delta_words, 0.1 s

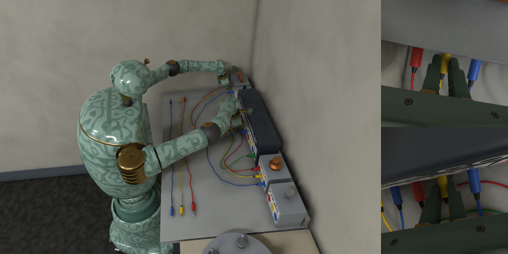R 217 936 984, 38 90 21, 7 20 -98, 11. L 196 936 1360, 36 91 22, 6 21 -98, 12. Base. Camera 989, -5 68 73, 100 7 0

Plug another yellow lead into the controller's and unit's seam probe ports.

R right 0 tipaway 0 open 13 L right 0 open 12 B500500500
